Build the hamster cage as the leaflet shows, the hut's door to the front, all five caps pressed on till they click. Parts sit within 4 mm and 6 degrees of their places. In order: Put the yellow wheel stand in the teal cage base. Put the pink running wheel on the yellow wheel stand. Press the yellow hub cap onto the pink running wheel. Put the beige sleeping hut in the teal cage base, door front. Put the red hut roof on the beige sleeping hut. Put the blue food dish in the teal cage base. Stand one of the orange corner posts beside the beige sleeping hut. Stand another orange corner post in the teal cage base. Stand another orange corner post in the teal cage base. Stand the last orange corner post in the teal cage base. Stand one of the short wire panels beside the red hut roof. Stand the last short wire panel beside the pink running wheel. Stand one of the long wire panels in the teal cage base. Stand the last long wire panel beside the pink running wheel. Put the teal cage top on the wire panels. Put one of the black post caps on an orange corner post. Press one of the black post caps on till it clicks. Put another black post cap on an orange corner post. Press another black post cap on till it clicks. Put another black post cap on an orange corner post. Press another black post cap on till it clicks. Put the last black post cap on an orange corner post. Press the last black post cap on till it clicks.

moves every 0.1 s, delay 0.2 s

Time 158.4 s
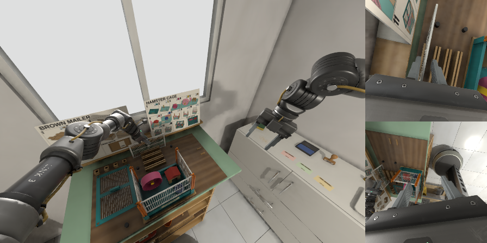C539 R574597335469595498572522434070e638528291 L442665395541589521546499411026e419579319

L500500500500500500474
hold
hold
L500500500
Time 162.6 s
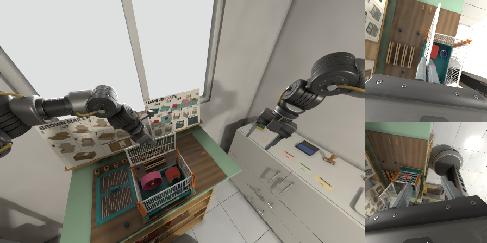C539 R575597335469595498572522434070e638528291 L466618350538590521548500412004e386547308

L499506499
L499508500
L500509500
hold
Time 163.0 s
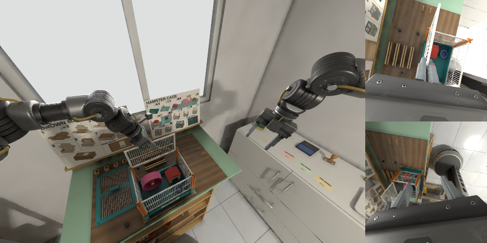C539 R575597335469595498572522434070e638528291 L465621349540589522548500412004e383550307

L500502499
hold
hold
hold
hold
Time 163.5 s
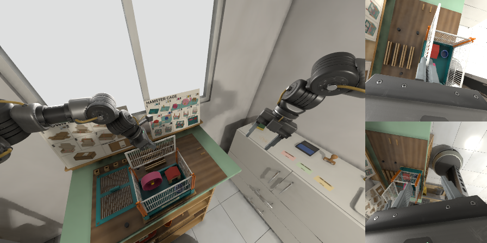C539 R575597335469595498572522434070e638528291 L465623349540589522548500412004e383551307

L499500499
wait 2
L499510499
L499523499
L499537500e501522502
L499544500e502527501
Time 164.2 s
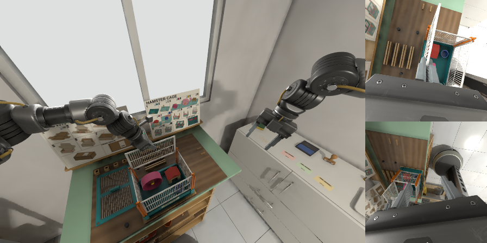C539 R575597335469595498572522434070e638528291 L465625349540589522547500412004e383552307

L499547499e503529501
L499544499e503528500
L499537498e504524500
L499530498e503518500
